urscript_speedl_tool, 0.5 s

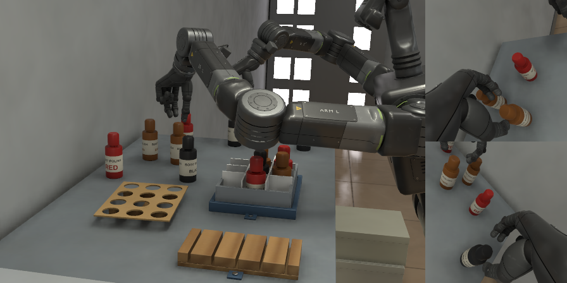R 74 310 1597, 0 100 0, -100 0 -5, 45, tips 15 17 125, 24 76 126, 6 76 126, -10 40 66, -21 39 60. L -84 309 1408, 0 100 0, 54 0 -84, 44, tips 15 -17 124, 24 -76 125, 6 -76 125, -10 -41 66, -22 -40 59. Base. Camera 1243, 1 26 97, 100 -2 0

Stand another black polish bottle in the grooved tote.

speedl(in_tool([0.000, 0.000, 0.000, 0.00, 0.00, 0.00]), a=5) # right
rq_move(138) # right
set_thumb([0.000, 0.000, 0.000]) # right
set_index([0.000, 0.000, 0.000]) # right
set_middle([0.000, 0.000, 0.000]) # right
set_ring([0.000, 0.000, 0.000]) # right
set_little([0.000, 0.000, 0.000]) # right
speedl(in_tool([0.001, 0.002, 0.060, 0.00, 0.00, 0.00]), a=5) # left
rq_move(174) # left
set_thumb([0.000, -0.013, 0.000]) # left
set_index([0.000, 0.015, 0.000]) # left
set_middle([0.000, 0.015, 0.000]) # left
set_ring([0.000, 0.000, 0.000]) # left
set_little([0.000, 0.000, 0.000]) # left
set_base([0.000, 0.000, 0.000])
